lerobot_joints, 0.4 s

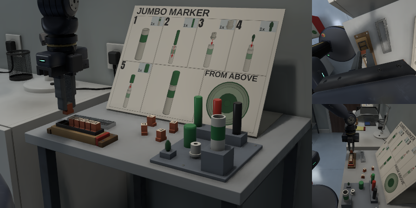R joints -40 34 98 0 48 -73, 375 262 75, 0 0 -100, 93 38 0, 15. Torso joints 471. Base. Camera 58 -608 345, 51 81 -29, 84 -54 -2
{"j1.pos": -39.5, "j2.pos": 34.0, "j3.pos": 97.8, "j4.pos": 0.4, "j5.pos": 48.2, "j6.pos": -72.8, "grip.pos": 13, "t1.pos": 470.9, "forward.pos": 0.0, "left.pos": 0.0, "turn_left.pos": 0.0}

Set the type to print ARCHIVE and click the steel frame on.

{"j1.pos": -39.8, "j2.pos": 34.3, "j3.pos": 97.9, "j4.pos": 0.2, "j5.pos": 48.0, "j6.pos": -73.6, "grip.pos": 7, "t1.pos": 470.9, "forward.pos": 0.0, "left.pos": 0.0, "turn_left.pos": 0.0}
